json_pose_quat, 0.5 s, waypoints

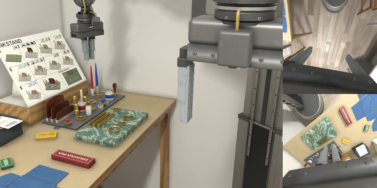R 386 -427 1129, 0 0 -100, 98 18 0, 13. L 569 395 1232, 0 -1 -100, -50 87 -1, 110. Base. Camera 858 633 1398, -52 -79 -34, -83 55 -1
{"right": {"position": [0.386, -0.427, 1.129], "rotation": [0.001, -0.641, -0.768, -0.001], "gripper": 0.013}, "left": {"position": [0.569, 0.395, 1.232], "rotation": [0.000, -0.257, 0.967, -0.003], "gripper": 0.110}, "base": [0.000, 0.000, 0.000]}

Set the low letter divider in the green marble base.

{"right": {"position": [0.397, -0.528, 1.052], "rotation": [0.002, -0.839, -0.544, -0.002]}, "left": {"position": [0.569, 0.395, 1.233]}}
